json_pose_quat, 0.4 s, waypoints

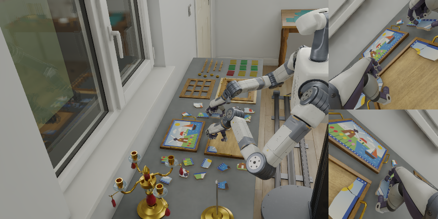R 527 -197 40, 0 -1 -100, 100 -5 0, 30, tips 16 16 108, 16 78 109, 6 45 63, -10 43 56, -22 42 51. L 494 37 44, 0 -2 -100, -97 24 0, 33, tips 16 -14 109, 15 -80 110, 6 -44 74, -10 -40 66, -21 -40 59. Base. Camera 313 1415 1126, 27 -81 -53, -96 -26 -9
{"right": {"position": [0.527, -0.197, 0.040], "rotation": [0.003, 0.724, 0.690, -0.004], "gripper": 0.030, "thumb": [0.016, 0.016, 0.108], "index": [0.016, 0.078, 0.109], "middle": [0.006, 0.045, 0.063], "ring": [-0.010, 0.043, 0.056], "little": [-0.022, 0.042, 0.051]}, "left": {"position": [0.494, 0.037, 0.044], "rotation": [0.005, 0.618, -0.786, 0.006], "gripper": 0.033, "thumb": [0.016, -0.014, 0.109], "index": [0.015, -0.080, 0.110], "middle": [0.006, -0.044, 0.074], "ring": [-0.010, -0.040, 0.066], "little": [-0.021, -0.040, 0.059]}, "base": [0.000, 0.000, 0.000]}

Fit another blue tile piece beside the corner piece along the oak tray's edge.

{"right": {"position": [0.516, -0.090, 0.039], "rotation": [-0.001, 0.424, 0.906, 0.001], "gripper": 0.015, "thumb": [0.016, 0.028, 0.106], "index": [0.018, 0.066, 0.106], "middle": [0.006, 0.045, 0.064], "ring": [-0.011, 0.043, 0.056]}, "left": {"position": [0.518, 0.152, 0.044], "rotation": [0.002, 0.629, -0.777, 0.000], "thumb": [0.015, -0.013, 0.109], "ring": [-0.010, -0.040, 0.065], "little": [-0.021, -0.039, 0.060]}}
